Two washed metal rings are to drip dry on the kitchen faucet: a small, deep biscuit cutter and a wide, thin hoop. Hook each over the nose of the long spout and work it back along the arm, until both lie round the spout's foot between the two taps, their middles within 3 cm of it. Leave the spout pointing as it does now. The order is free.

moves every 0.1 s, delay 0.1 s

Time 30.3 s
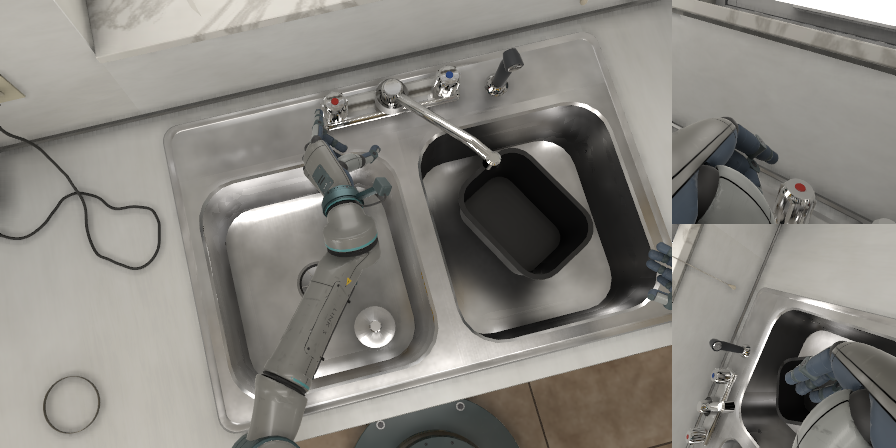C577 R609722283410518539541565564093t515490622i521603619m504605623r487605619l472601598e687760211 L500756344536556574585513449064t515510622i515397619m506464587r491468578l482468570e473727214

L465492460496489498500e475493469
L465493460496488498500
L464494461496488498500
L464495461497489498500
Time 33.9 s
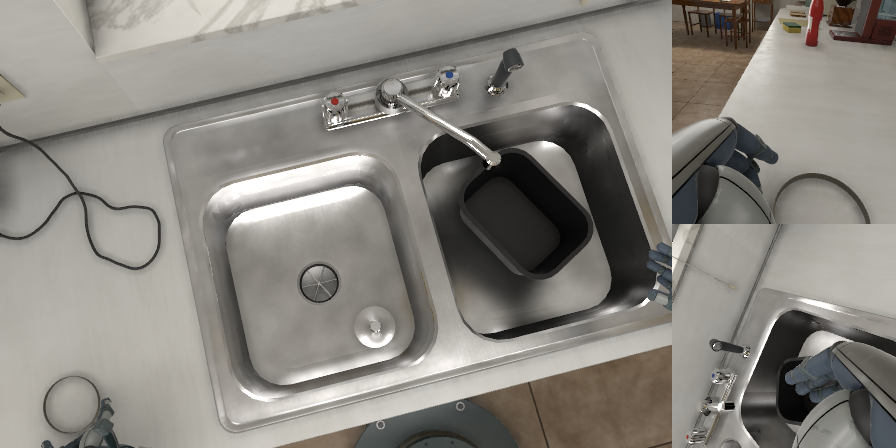C577 R609722283410518539541565564093t515490622i521603619m504605623r487605619l472601598e687760211 L392773226464574556582496557064t515510622i515397619m506464587r491468578l482468570e453764132

L488515512
L491514510
L494512507
L497509505
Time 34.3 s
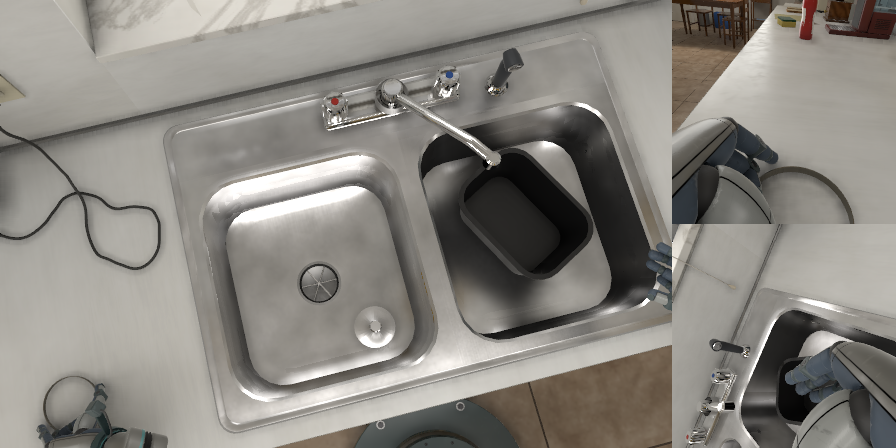C577 R609722283410518539541565564093t515490622i521603619m504605623r487605619l472601598e687760211 L387779231464574556582496557064t515510622i515397619m506464587r491468578l482468570e451759136

L499506502
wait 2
L499503501t498494500i500504501
hold
Lt498494500
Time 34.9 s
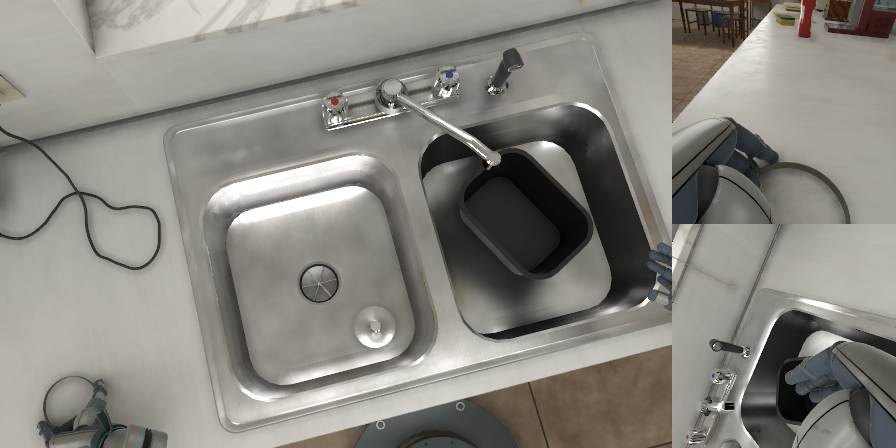C577 R609722283410518539541565564093t515490622i521603619m504605623r487605619l472601598e687760211 L386781232464574557582496557063t517509622i516397619m506464587r491468578l482468570e450758137

Lt497495500
hold
Lt497496500
Lt497496501i499501501
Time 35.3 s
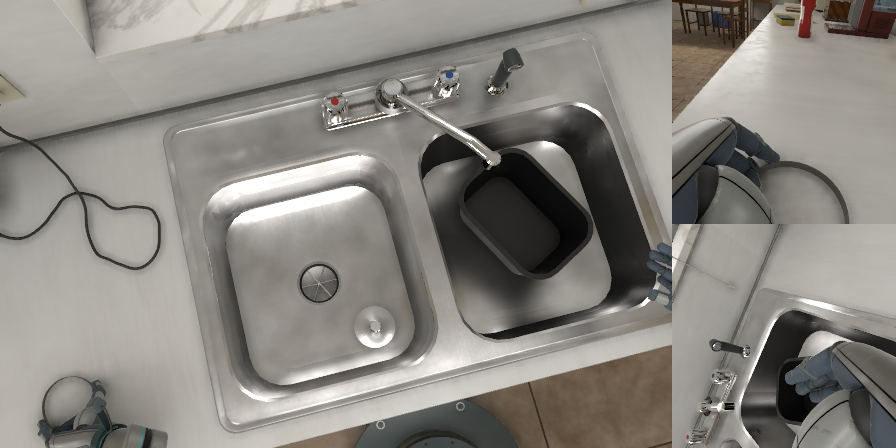C577 R609722283410518539541565564093t515490622i521603619m504605623r487605619l472601598e687760211 L386781232464574557582496557059t518505622i516399619m506464587r491468578l482468570e450758137

Lt497491501i499506502m500501496r500501496l501500497
Lm500502496l502501496
Lt497491501m500502496r500501496
Lt497490501i499506502m500502496r500501496l501501496
Lm500502496r500501496l501501496
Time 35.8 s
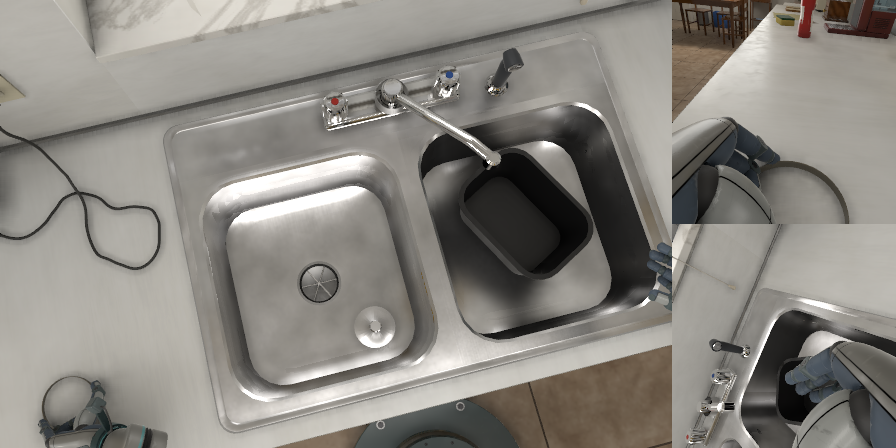C577 R609722283410518539541565564093t515490622i521603619m504605623r487605619l472601598e687760211 L386781232464574557582496557056t518504622i516400620m506466583r491469575l483469566e450758137

Lm500501496r500501496
L500502500m501501496r500501496l501500497
L500495500m501501496r500501496l501500497
L500485501
L504472503t500490501m500500497r500501496l500500498
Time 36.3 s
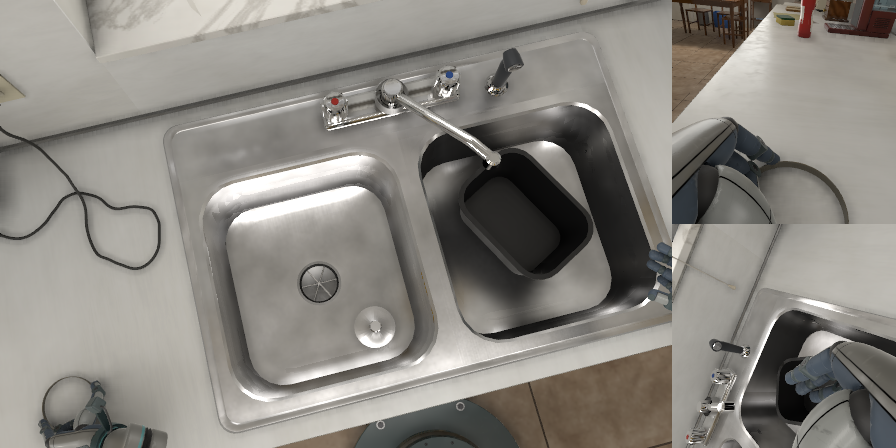C577 R609722283410518539541565564093t515490622i521603619m504605623r487605619l472601598e687760211 L386780232464574557582496557054t516503622i515400620m507467577r492471570l483469561e450758137

L508467504
L509473505
L508483505t501491501i500506502m500500498r500500497
L504492503
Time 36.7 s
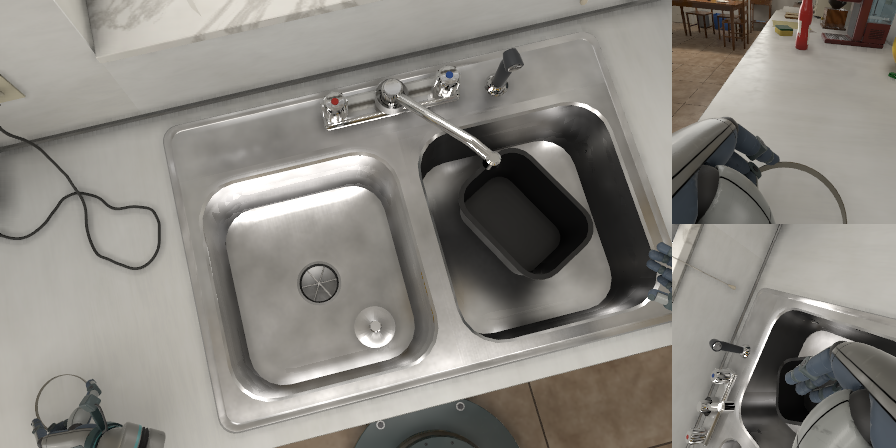C577 R609721283410518539541565564093t515490622i521603619m504605623r487605619l472601598e687760211 L389768234464574557582496557054t516503622i515400620m507467574r492472568l483470559e449755139

hold
hold
L508497504500503502500
L517494509500506504500
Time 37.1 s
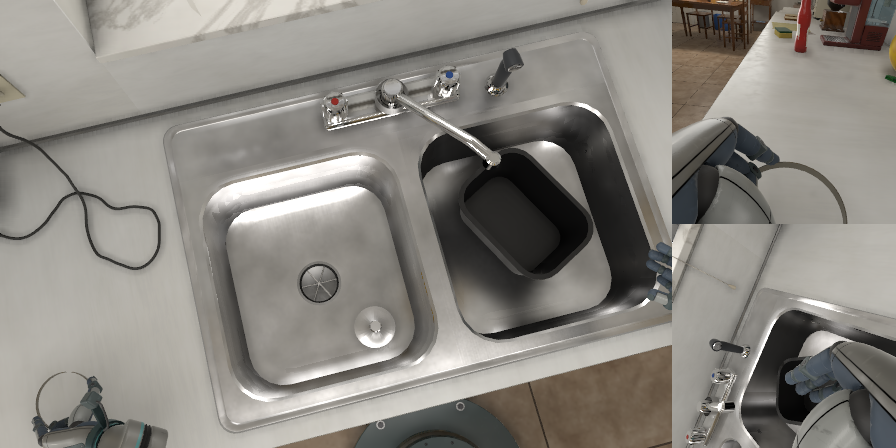C577 R609721283410518539541564564093t515490622i521603619m504605623r487605619l472601598e687760211 L390766235464574556582496557054t516503622i515400620m507468573r492471567l483470559e449754140

L528491515500510506500t502490501r500499498
L536491521500513507500
L541492525500514509500
L543493527501515510500
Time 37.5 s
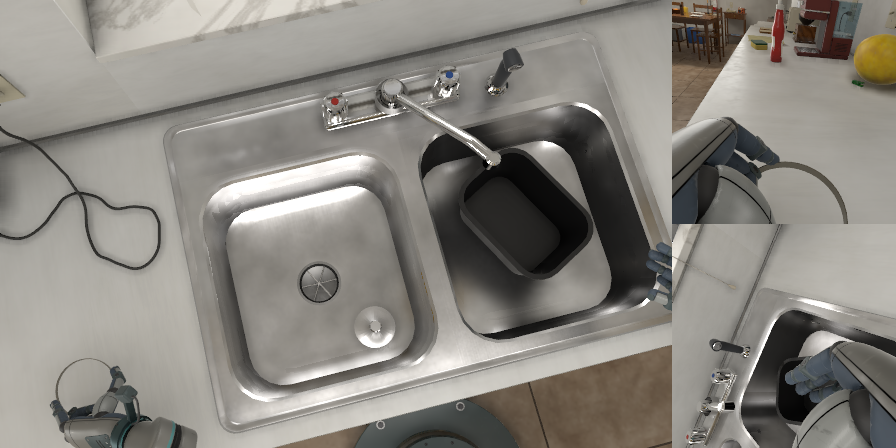C577 R609721283410518539541565564093t515490622i521603619m504605623r487605619l472601598e687760211 L401763241466571561589504545054t517503622i515400620m507468573r492471566l483469558e449755140

L544494528501516509500
L545494529500516509500t499491501
L545495529500516510500
L545496528501516510500
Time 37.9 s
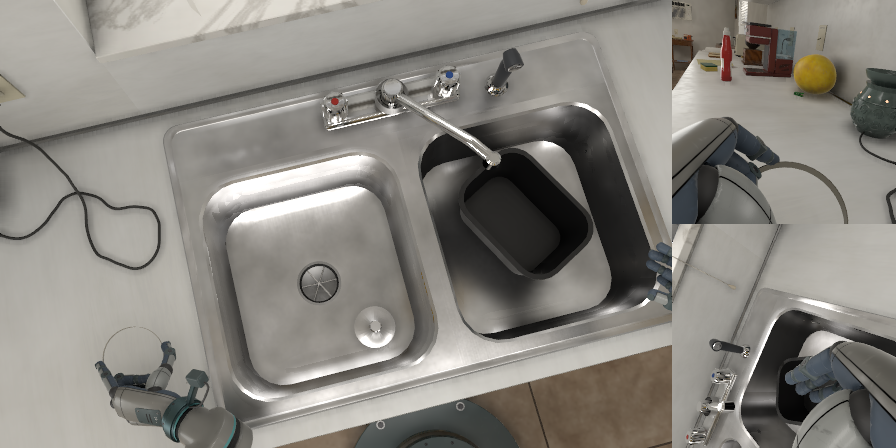C577 R609721283410519539541564564093t515490622i521603619m504605623r487605619l472601598e687760211 L421760254471567569596518523054t518503622i515400620m507468573r492471566l483469558e448752142

L545495527501516509500
L545495527500516509500
L546496527500516510500
L546496526501516510500
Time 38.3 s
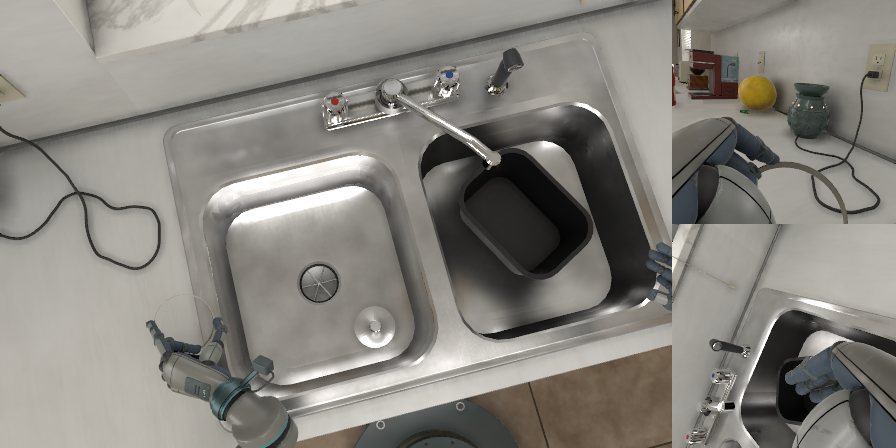C577 R609721283410519539541564564093t515490622i521603619m504605623r487605619l472601598e687760211 L441758266479563575595532500054t517503622i515400620m507468573r492471566l483469558e447745148

L546496524501516509500
L546496523500516509500
L546497522500516510500
L547497521501516510500
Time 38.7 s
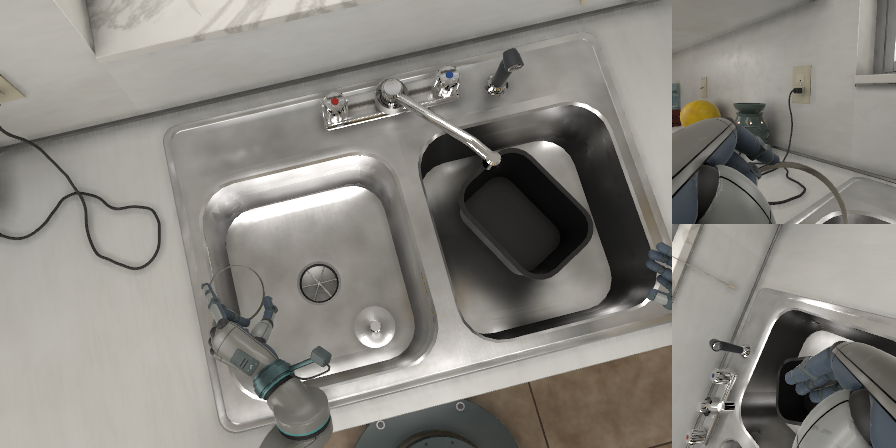C577 R609721283410519539541564564093t515490622i521603619m504605623r487605619l472601598e687760211 L461756278488560579586546479054t517503622i515400620m507468573r492471566l483469558e447737158

L547497520501516509500
L547497519500516509500t501491500
L548497518500516510500
L548496517501516510500
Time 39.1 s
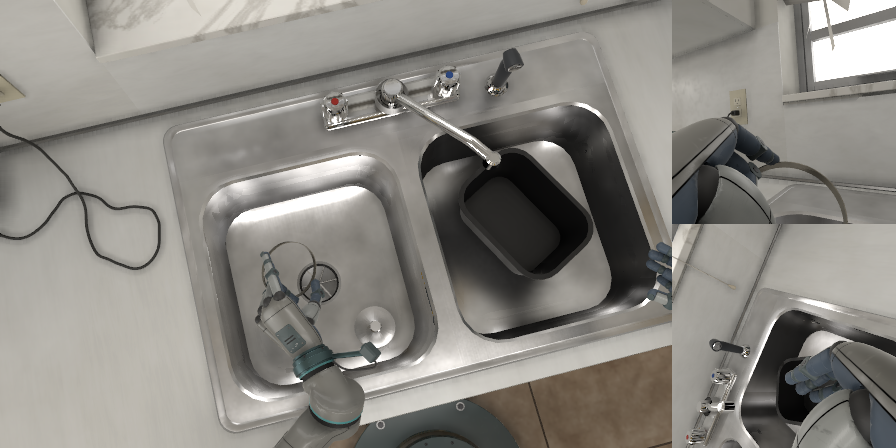C577 R609722283410519539541564564093t515490622i521603619m504605623r487605619l472601598e687760211 L482755287498559581571557460054t517503622i515400620m507468573r492471566l483469558e449728170

L548496516501516509500
L548497515500515509500
L549498515500516509500
L549497515501515509500
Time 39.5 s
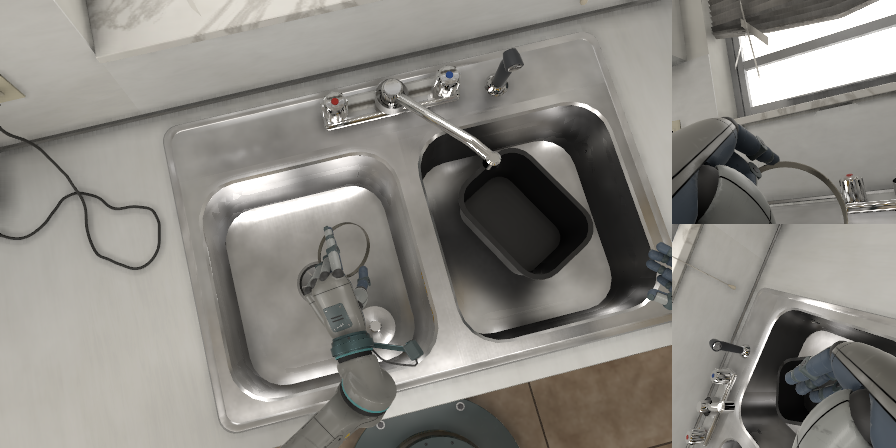C577 R609722283410519539541564564093t515490622i521603619m504605623r487605619l472601598e687760211 L504754294508559580551567445054t517503622i515400620m507468573r492471566l483469558e454721182

L550497514500510506500
L551498513500504502500
L552498513
L553498514500501500500
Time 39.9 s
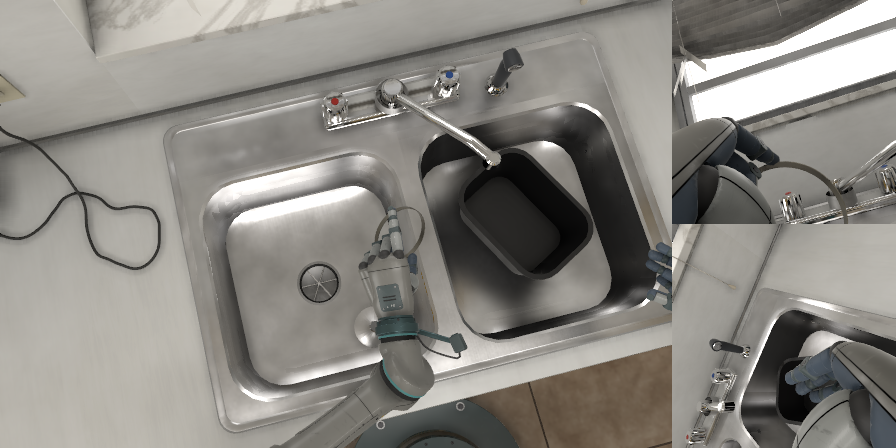C577 R609721283410519539541564564093t515490622i521603619m504605623r487605619l472601598e687760211 L527753301515560578535571439054t517503622i515400620m507468573r492471566l483469558e464715196

L553498514
L552498514
L552499516
L551499517
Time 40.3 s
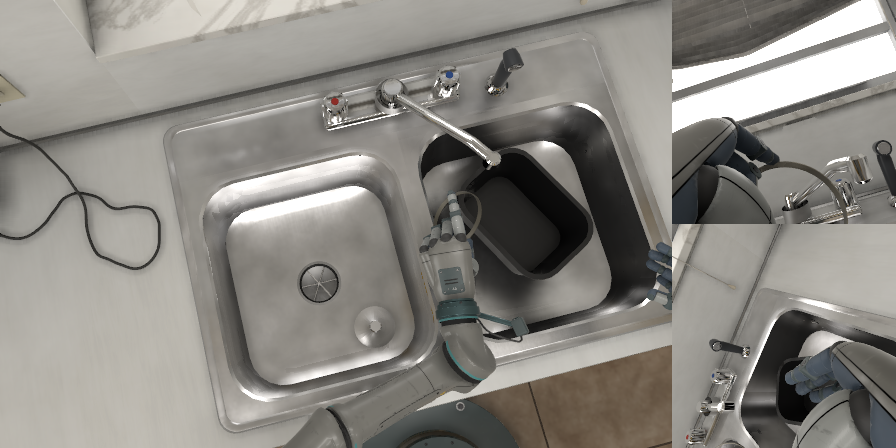C577 R609722283410519539541564564093t515490622i521603619m504605623r487605619l472601598e686760211 L550752307515560578535571438054t517503622i515400620m507468573r492471566l483469558e480713212

L546500518
L539500519
L526500517
L513501513
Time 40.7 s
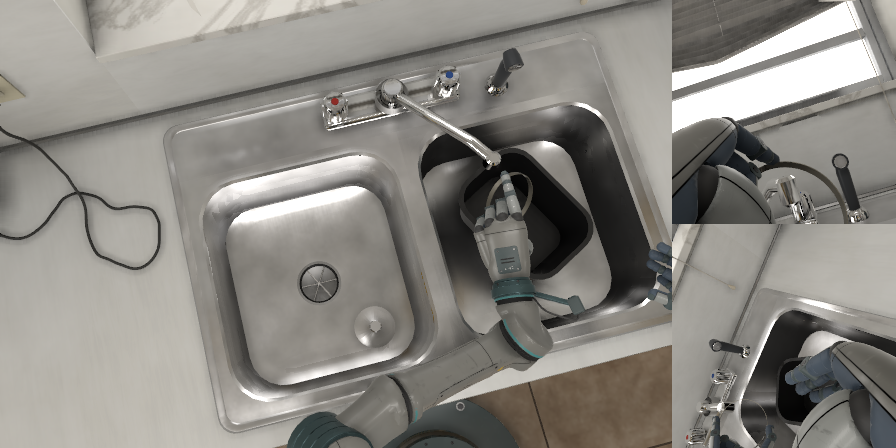C577 R609722283410519539541565564093t515490622i521603619m504605623r487605619l472601598e686760211 L570752315515561578535571438054t517503622i515400620m507468573r492471566l483469558e498715223

L504501508
Lt499491501
hold
hold
